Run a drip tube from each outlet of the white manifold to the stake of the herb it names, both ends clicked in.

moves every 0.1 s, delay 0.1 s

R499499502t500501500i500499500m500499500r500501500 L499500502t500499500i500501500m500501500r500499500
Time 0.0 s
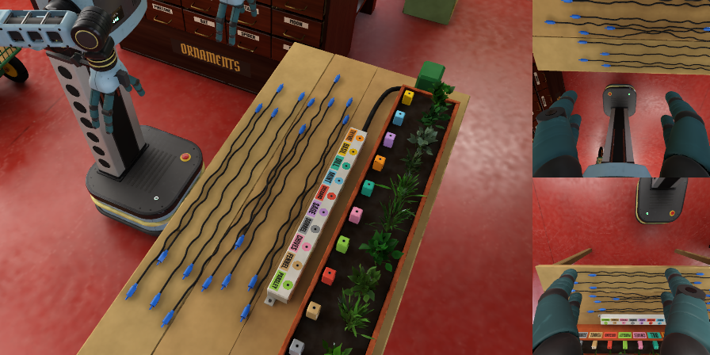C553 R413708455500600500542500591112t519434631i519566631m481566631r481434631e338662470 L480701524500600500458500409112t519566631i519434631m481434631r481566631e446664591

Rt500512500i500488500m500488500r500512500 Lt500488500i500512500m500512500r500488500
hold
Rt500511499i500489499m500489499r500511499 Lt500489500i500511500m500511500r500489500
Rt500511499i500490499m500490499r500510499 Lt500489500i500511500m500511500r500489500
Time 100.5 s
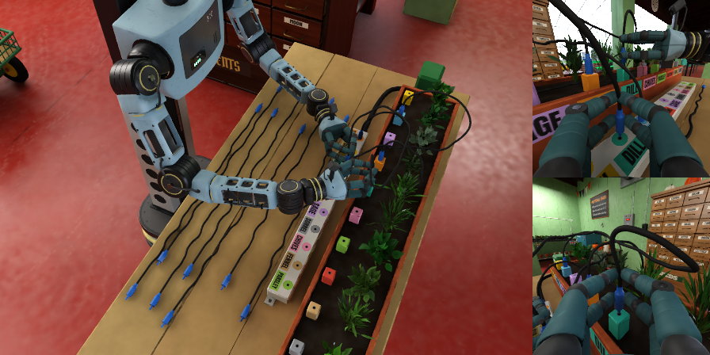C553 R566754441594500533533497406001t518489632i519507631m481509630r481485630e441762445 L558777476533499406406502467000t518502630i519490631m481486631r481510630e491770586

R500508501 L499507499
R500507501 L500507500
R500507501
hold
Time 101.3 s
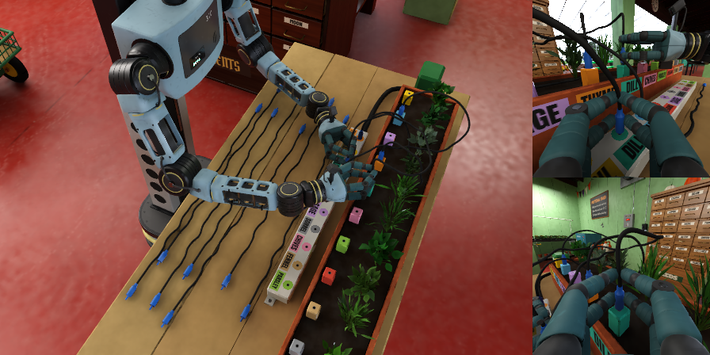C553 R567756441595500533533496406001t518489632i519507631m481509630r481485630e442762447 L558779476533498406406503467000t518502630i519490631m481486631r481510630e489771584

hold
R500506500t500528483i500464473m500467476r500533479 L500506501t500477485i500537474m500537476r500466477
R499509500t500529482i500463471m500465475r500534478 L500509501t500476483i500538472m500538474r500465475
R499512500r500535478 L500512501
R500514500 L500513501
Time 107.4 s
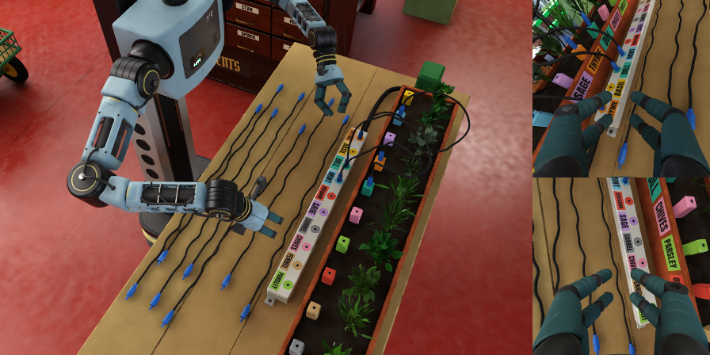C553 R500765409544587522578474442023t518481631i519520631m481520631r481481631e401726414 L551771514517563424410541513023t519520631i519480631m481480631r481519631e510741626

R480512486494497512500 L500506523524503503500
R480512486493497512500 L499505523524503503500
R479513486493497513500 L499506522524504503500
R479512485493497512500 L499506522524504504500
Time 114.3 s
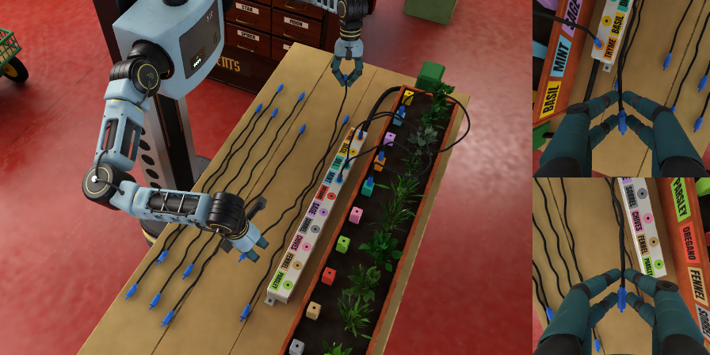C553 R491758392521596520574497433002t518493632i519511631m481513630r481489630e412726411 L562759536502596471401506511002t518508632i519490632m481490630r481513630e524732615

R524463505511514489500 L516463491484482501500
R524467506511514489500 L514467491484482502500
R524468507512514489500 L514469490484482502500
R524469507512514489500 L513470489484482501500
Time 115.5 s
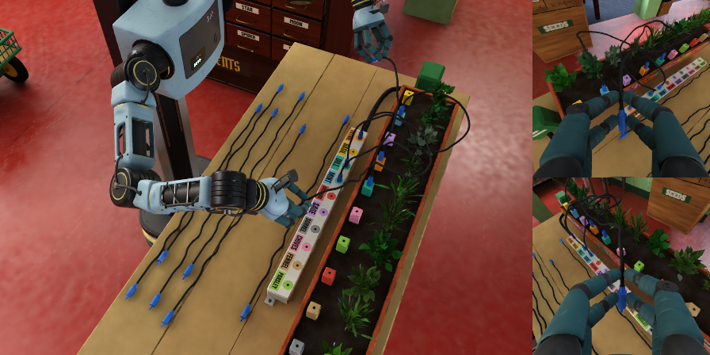C553 R519726400565569532535511407002t518493632i519511631m481513630r481489630e425729412 L577726522532568434414490449002t518508632i519490632m481490630r481513630e526732611

R546502536503503497500 L509495452493494495500
R547507540501501498500 L508500449494495494500
R543512540500501496500 L506504450494496492500
R531520537500500492500 L503510460493495489500
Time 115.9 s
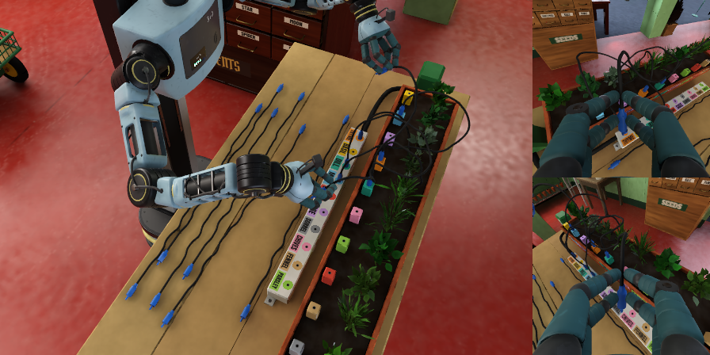C553 R532725410569565532531514406002t518493632i519511631m481513630r481489630e435732415 L581723509539561431419489443002t518508632i519490632m481490630r481513630e530734600

R515530532501500488500e488528512 L499517470492494487500
R499540526502500483500 L494526482490492484500
R488547522502500480500 L491531490489491482500
R482551520503500478500 L489534495488491481500e469537511
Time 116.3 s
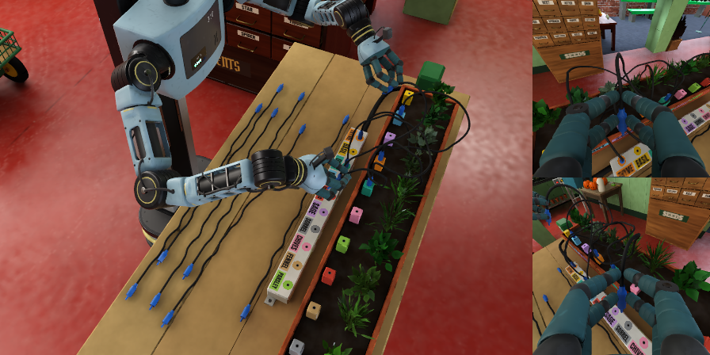C553 R542734423577555532532511406002t518493632i519511631m481513630r481489630e434740419 L583728495553548430422495437002t518508632i519490632m481490630r481513630e528740594

R481552519503500478500 L490535497488491481500e464538507
R483552518503501478500 L493534496488491482500e461539499
R486551516503501478500 L498531494488491482500
R493549512503501477500 L505526490489491483500
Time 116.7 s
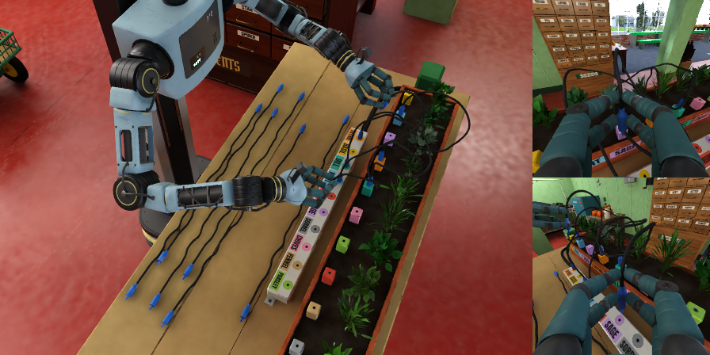C553 R536751429588532534534506406002t518493632i519511631m481513630r481489630e417755430 L580739493569525432429502429002t518508632i519490632m481490630r481513630e516753597

R500546509502501478500 L512523487491492485500
R505541507502501480500 L516520485493493488500
R507535505501501484500 L516517486495495490500
R506525504501501489500 L511513491497497493500
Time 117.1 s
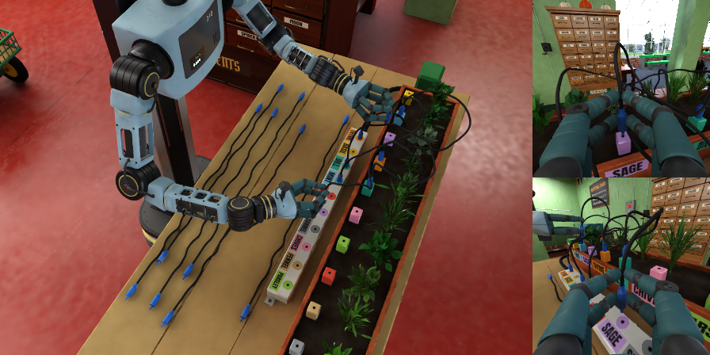C553 R535767433594507534534501406002t518493632i519511631m481513630r481489630e415766447 L584747489577504437437505423002t518508632i519490632m481490630r481513630e504764587

R503515503500501494500 L506509495498498496500
R501507502
R500502502
hold
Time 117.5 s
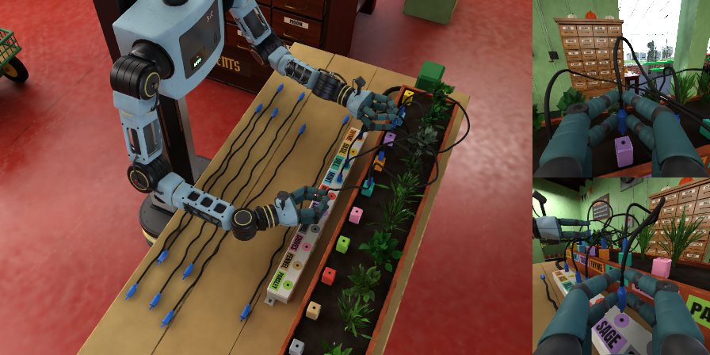C553 R537774433594497533533499406002t518493632i519511631m481513630r481489630e419770454 L587751486579497439439507421002t518508632i519490632m481490630r481513630e499767580

hold
hold
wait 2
R499504500t500521489i500471483m500477488r500523488 L499503502499500501500t500479489i500530482m500524487r500476488
R498508500t500523487i500468481m500474486r500525485 L498507502498500502500t500477487i500533479m500527484r500473485
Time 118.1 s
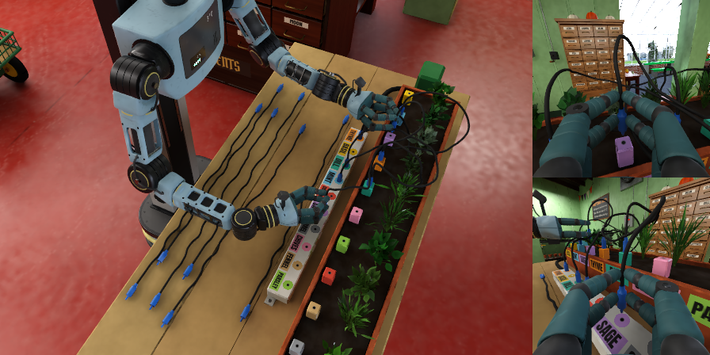C553 R537774434594497533533498406002t518493632i519511631m481513630r481489630e419770454 L587751486579497439439507421002t518508632i519490632m481490630r481513630e498767580

R499510500499500499500i500468480m500474485r500526485 L498510502m500527484
R499510500 L498510501i500534478
R500509501 L499509501e496501498
R500509501 L500509501e497501498
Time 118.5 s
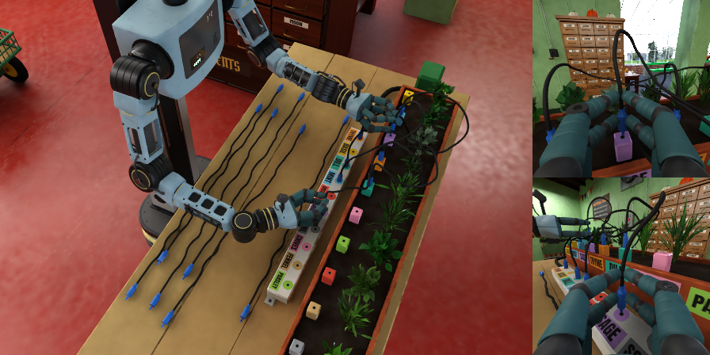C553 R537777433594497533533498406002t518493632i519511631m481512629r481489630e420770455 L587754486579497439439504421001t518508632i519490632m481490630r481513630e496768579

R500508501 L500508501e497501497
R500507501 L500507500e497501496
R501506501500500501500 L501507500e498501497
R501504500 Le499501498
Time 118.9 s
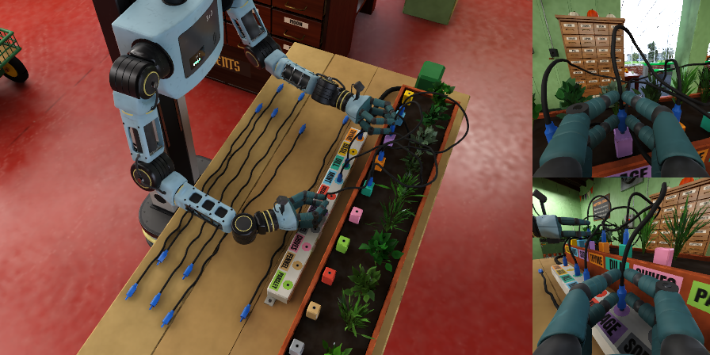C553 R537779434594496533533497406002t518493632i519511631m481512629r481489630e421770456 L587756486579497439439504421001t518508632i519490632m481490630r481513630e495768578

hold
hold
L500503500
hold
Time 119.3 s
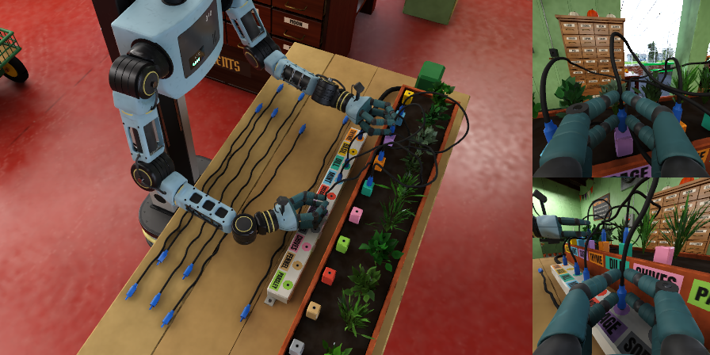C553 R537779434594497533533497406002t518493632i519511631m481512629r481489630e421770456 L587757486579497439439504421001t518508632i519490632m481490630r481513630e495768578

hold
hold
R501506500t500526484i500464476m500471482r500529481 L500506499t500474484i500537474m500531480r500470481
R501509500t500528482i500462473m500468479r500532478 L501509499t500472482i500539470m500533477r500467478
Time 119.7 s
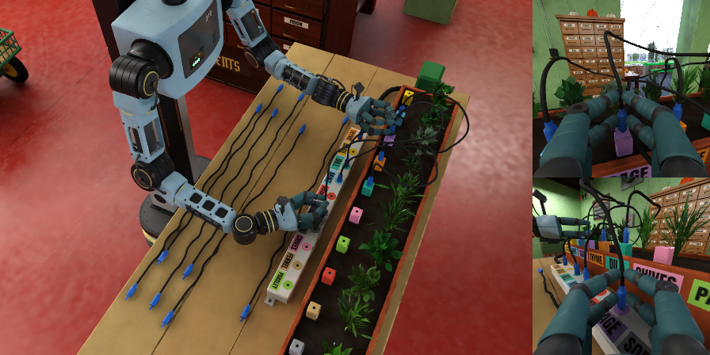C553 R537779434594497533533497406002t518493632i519511631m481512629r481489630e421770456 L587757486579497439439504421001t518508632i519490632m481490630r481513630e495768578

R502512501i500461472 L501512499i500540470m500534476r500466478
R502514500m500468478 L502514499
R503514500r500532478 L503515499
R503512500 L503515499
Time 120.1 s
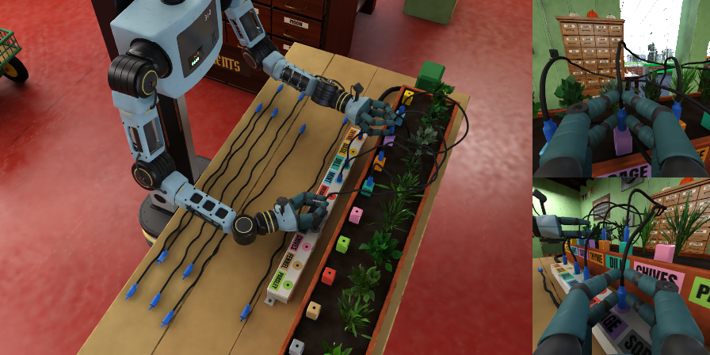C553 R537781434594496533533497406002t518493631i519511631m481512629r481490629e423770456 L586757486579496439439504421001t518508632i519490632m481490630r481512629e494769577

R502512500 L503513499
hold
hold
R501506500i500462473m500468479r500531479 L502505499i500539471m500533477r500468479
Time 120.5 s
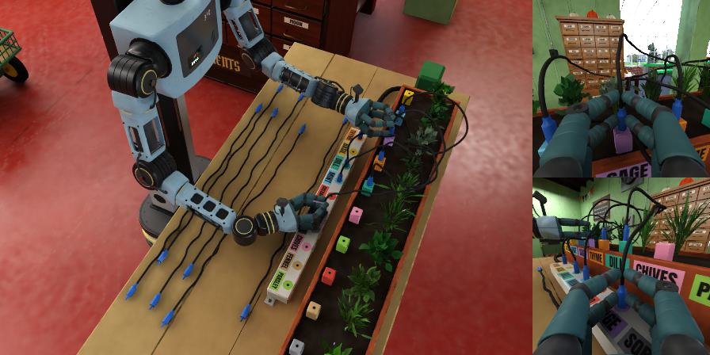C553 R537781434594495533533497406002t518493631i519511631m481512629r481490629e423770456 L587758486579496439439504421001t518508632i519490632m481490630r481512629e493769576

R500501500t500526484i500464475m500470481r500529481 L501500500t500474484i500538473m500531479r500470481
R500498499i500465476m500471482r500528482 L501498500t500476486i500535477m500528482r500473484
R499497500t500525485i500466477m500472483r500527483 L500496501t500475485i500536475m500530481r500472483
R499497500i500466478m500473484 Lt500476485i500535476m500529482
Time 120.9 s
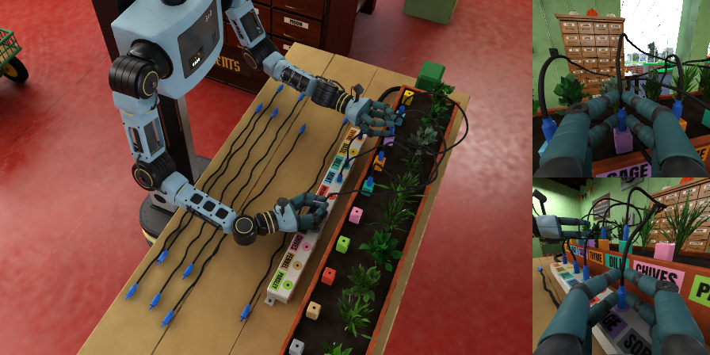C553 R537781434594497533533497406002t518493631i519511631m481512629r481490629e422770456 L587758486579497439439504421001t518508632i519490632m481490630r481512630e494769577

R499497500t500524486i500467479r500526484 Lt500476486i500535477r500472484
Rm500474485 Li500534477m500528483r500473484
Lt500477486
hold
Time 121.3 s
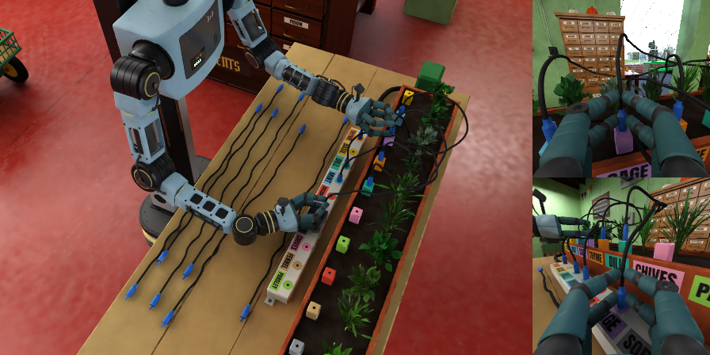C553 R537781433594498533533498406002t518493632i519511631m481512629r481489629e421770456 L587758486579498439439504421001t518508632i519490632m481490630r481512630e495769578

Ri500467480r500526485 Li500534478r500473485
Rt500520488i500471482m500477487r500523487 Lt500479488i500531481m500525486r500476487
Rt500508495i500485492m500488495r500511495 Lt500491494i500517491m500513494r500487494
Rt500493498i500502498m500502500r500497500 Lt500504499i500499498m500498500r500500499
Rt500488500i500509500m500508502r500492502 Lt500509499i500492499m500492501r500505501
Rt500487501i500511501m500509502r500492502 Lt500510500i500490499m500492501
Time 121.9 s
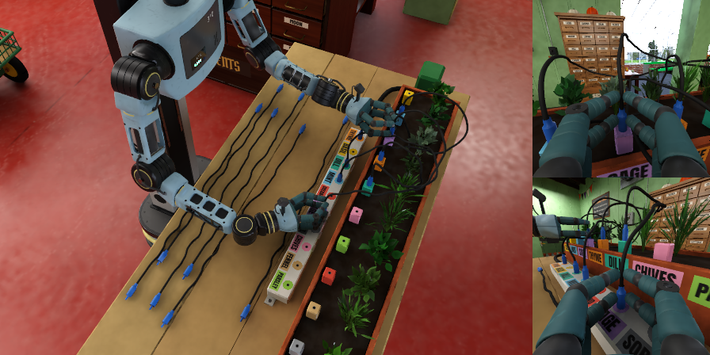C553 R537780433594497533533498406005t518490630i519511630m481513630r481487630e421770456 L587758486579498439439504421004t518510631i519490631m481489630r481514630e494769578

Rt500493501r500493501 Lt500507500i500492500m500492501r500504501
Ri500503500m500503500r500497500 Lt500502500i500497500m500497500r500504501
Lr500503501
Rm500499500 Lm500501500r500502501
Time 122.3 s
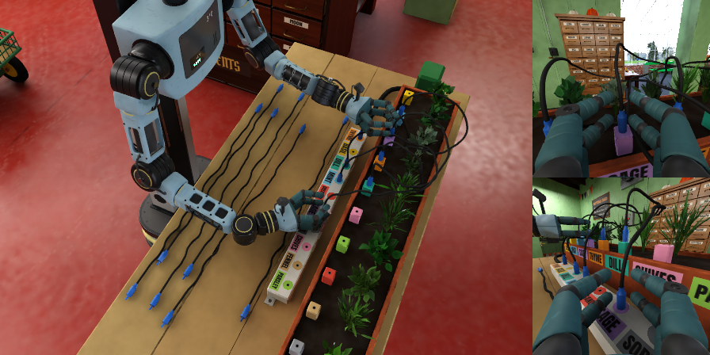C553 R537780433594497533533498406024t518480631i519520631m481520631r481480631e421770456 L587757486579497439439504421020t518518631i519482631m481481631r481518631e495769578

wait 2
Lr500499500
R498499500 L498499502
R495499499500499501500 L496499504501501500500
R489497497499499503500 L490497509504503501500r500499500
R482496495498499505500 L482495515508505501500e520490541
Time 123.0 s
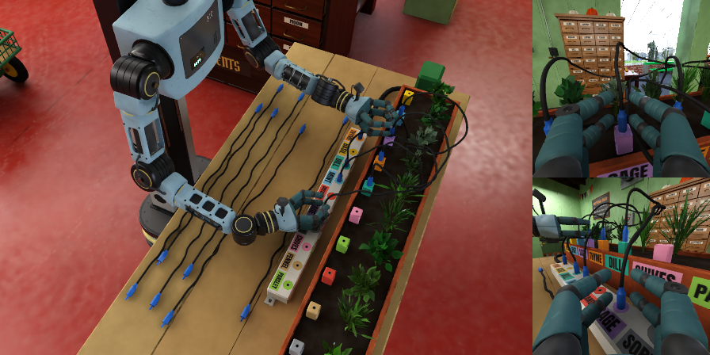C553 R537780433594497533533498406023t518480631i519519631m481519631r481480631e421770456 L586757487579498439439504421019t518518631i519482631m481482631r481519632e495769579

R477494494497499507500 L473493522512507502500r500499500e527483556
R476492493497499509500 L465492529515510503500
R476490493496499511500 L460491532518512504500
R478489494496498512500 L458491534520513505500
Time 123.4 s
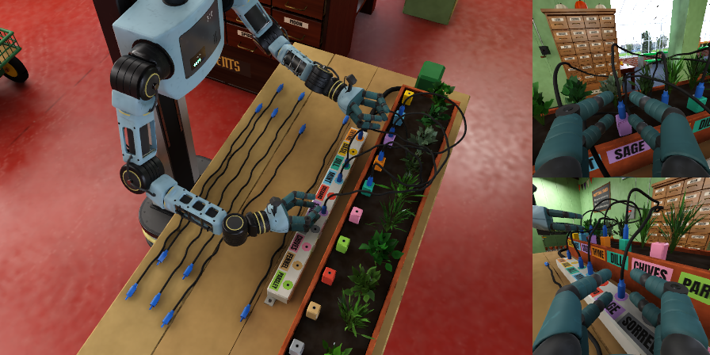C553 R530779431594506534534498406023t518480631i519519631m481519631r481480631e413768452 L578755493575507434433512426019t518518631i519482631m481482631r481518631e502764596

R478489493495498512500 L458491532521513505500
R478489491496498512500 L459492529521513505500
R476490488496498512500 L463496523522513505500e522452535
R474490484496498512500 L469499516522513505500
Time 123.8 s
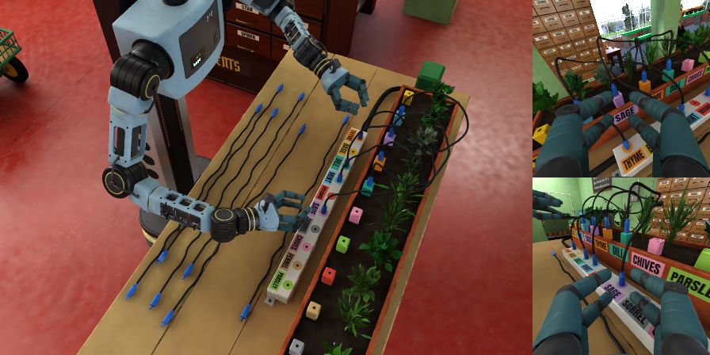C553 R523776428592519535536498407023t518480631i519519631m481519631r481480631e404763444 L566753502565525428424522439019t518518631i519482631m481482631r481518631e510750616

R472490480495498512500 L475502509521513504500
R470490478495498513500 L478504503521513504500
R469489477495498513500 L479505500521513505500
R468489476496498513500 L480506499521513505500
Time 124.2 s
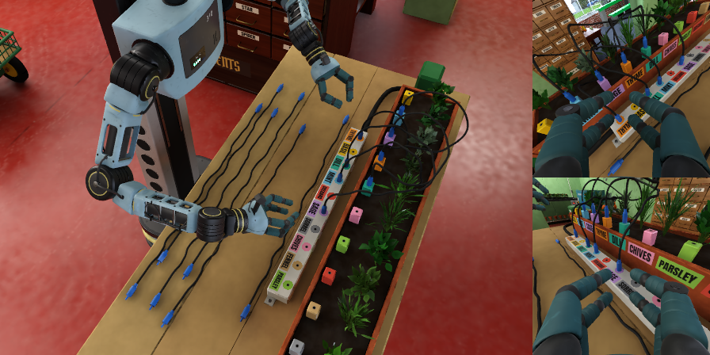C553 R513773421586536535538498408023t518480631i519519631m481519631r481480631e397756437 L554754507551549429414532460019t518518631i519482631m481482631r481518631e516738621

R468490476496498512500e484473481 L480506499521513505500
R468490475495498512500e486473482 L480506499520513505500
R466491474494497513500 L478506499520513504500
R462493471492494514500 L476507499518512504500
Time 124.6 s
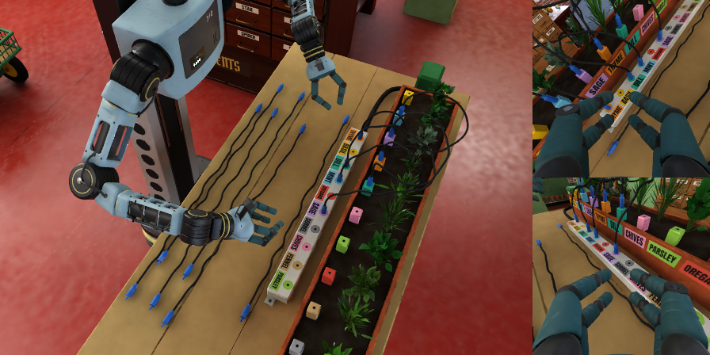C553 R502769413579550535541499409023t518480631i519519631m481519631r481480631e391747430 L547757507537568437408534482019t518518631i519482631m481482631r481517631e522735616

R458495468490491514500 L474507498517510504500
R454496465488489514500 L471507498516509505500
R452497463486488515500 L470507498515509505500
R451498462486487515500 L469508498514509504500
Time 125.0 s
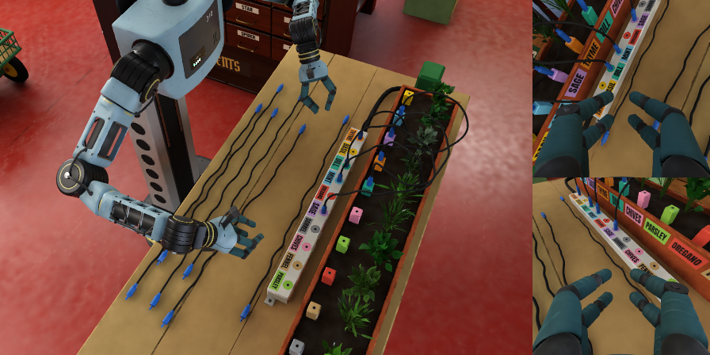C553 R490768403569564534547497412023t518480631i519519631m481519631r481480631e388739426 L540759506527580446405531499019t518518631i519482631m481482631r481517631e526735608

R450498462486486516500 L469508499514509504500
R450499462486486516500 L469508499514508504500
R450499462485486516500 L469508498514508504500
R450499462485486516500 L468508498514508504500
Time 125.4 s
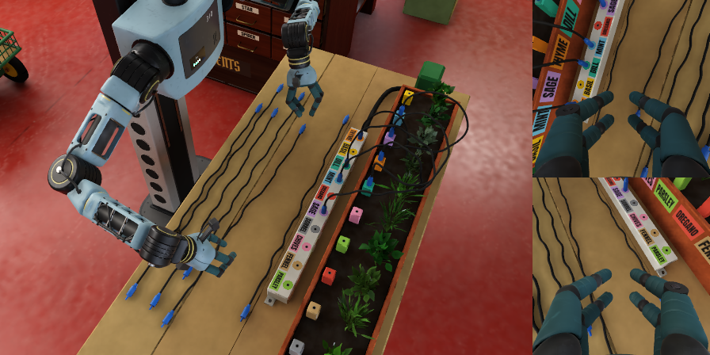C553 R471768388549582531563492422023t518480631i519519631m481519631r481480631e387731422 L528762505516590460404524516019t518518631i519482631m481482631r481517631e529736599

R450499463486486516500 L468508498514508504500
R450499463486487516500e500480493 L468508499514509504500
R450501463486487515500e499482494 L469509499514508504500e504496467
R451503463486487515500 L469510498514508504500e506491469
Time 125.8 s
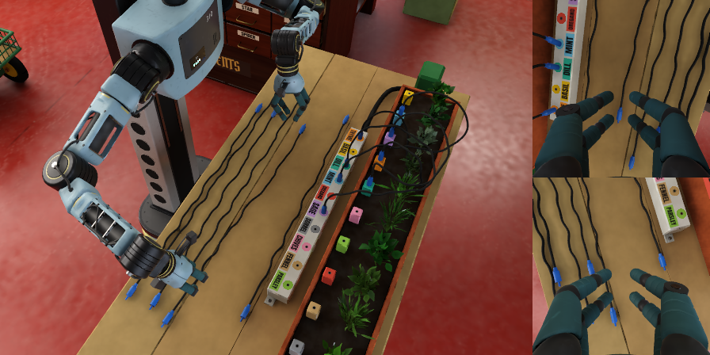C553 R454768374529593522576492435023t518480631i519519631m481519631r481480631e387725419 L517766505509596475405516528019t518518631i519482631m481482631r481517631e530737588

R452507465487488514500 L471512498513507504500e505489471
R455512466488489512500 L472516499511507504500e504489475
R458517470490491511500 L474518499509506503500e501493478
R461518473491492509500 L477519500507505502500e498499481
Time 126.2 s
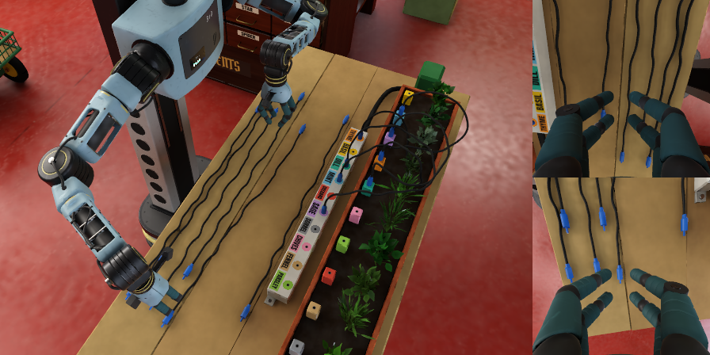C553 R438770361512599511585496447023t518480631i519519631m481519631r481480631e387720418 L506770504503599490408506539019t518518631i519482631m481482631r481517631e532734578

R468516478493494507500 L481516500506504502500
R477512485495496505500 L487512501
R487508492497498504500 L492507501502501501500
R493503497498499502500
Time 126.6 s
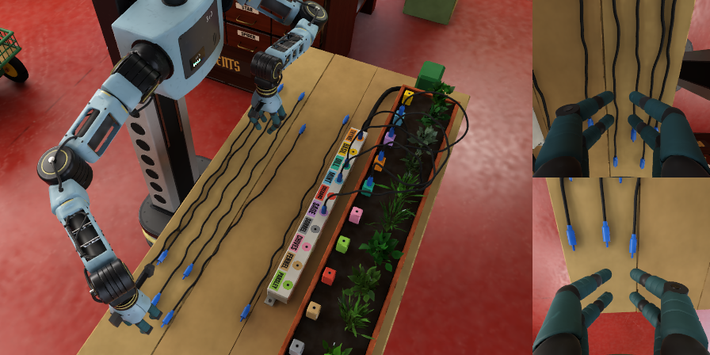C553 R426776352503600503589499454023t518480631i519519631m481519631r481480631e387719417 L499776503500600498410501544019t518518631i519482631m481482631r481517631e531734573

R497501500
hold
hold
hold
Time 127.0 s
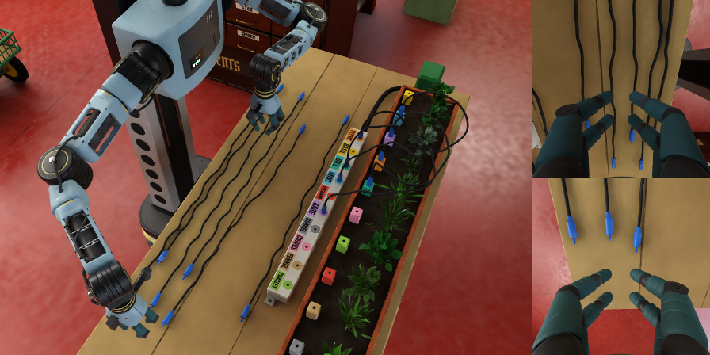C553 R425777351501600501589500455023t518480631i519519631m481519631r481480631e387719417 L498777503500600499410500544019t518518631i519482631m481482631r481517631e531735572

R500499502
B499501500
B494507500
B485518500
B474529500
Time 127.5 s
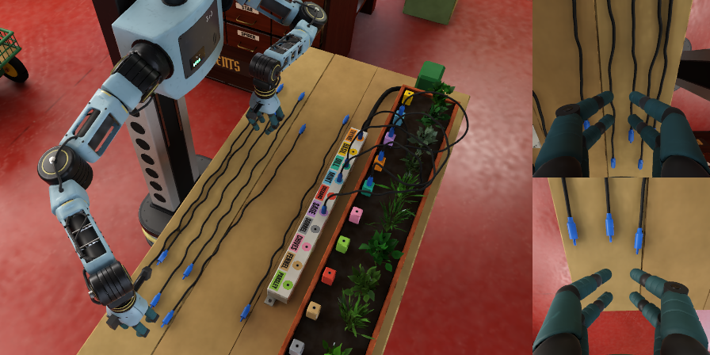C553 R424778353501600502589500455023t518480631i519519631m481519631r481480631e386719419 L498777505499600499410500544019t518518631i519482631m481482631r481517631e531735574

B467537499
B465540499
B467538499
B473530500
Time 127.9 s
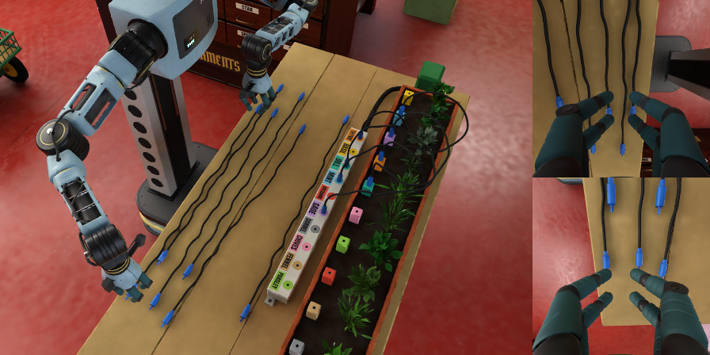C553 R418776375501600501589499455023t518480631i519519631m481519631r481480631e381720438 L492777527500600498410501544019t518518631i519482631m481482631r481517631e526735593

B482519500
B493508500
hold
hold
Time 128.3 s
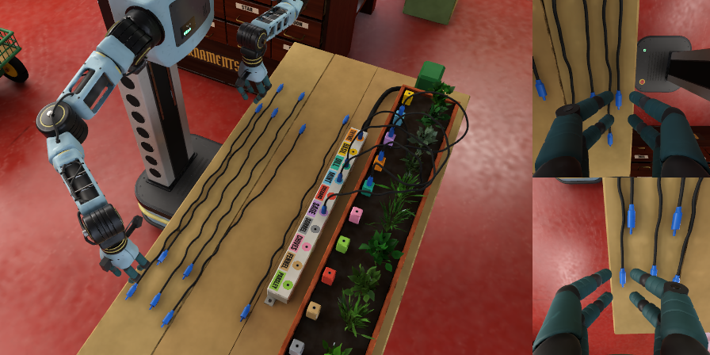C553 R415777384501600501589499455023t518480631i519519631m481519631r481480631e378719449 L489777536500600498410501544019t518518631i519482631m481482631r481517631e522735604

hold
hold
hold
hold
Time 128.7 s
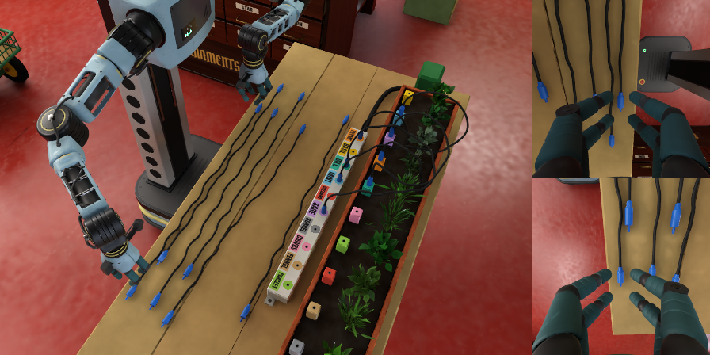C553 R416777383501600501589500455023t518480631i519519631m481519631r481480631e378719449 L489777535500600498410500544019t518518631i519482631m481482631r481517631e522735604

hold
hold
hold
hold
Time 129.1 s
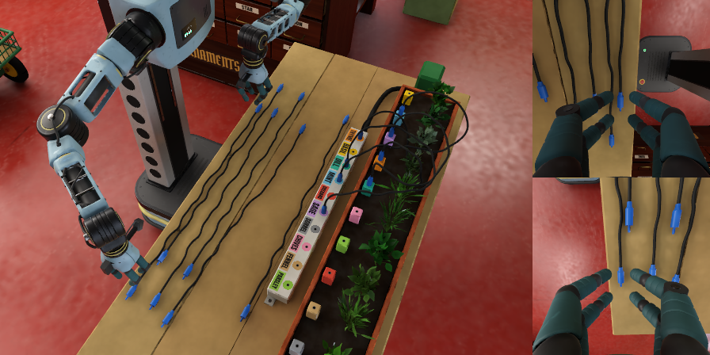C553 R416777383501600501589500455023t518480631i519519631m481519631r481480631e378719449 L490777535500600498410500544019t518518631i519482631m481482631r481517631e522735604

R499510503 L500511502
R500522503500499500500 L500524503500501500500
R500531503 L500533503
R500532503500499500500 L500534504
R500527503500499500500 L499529503
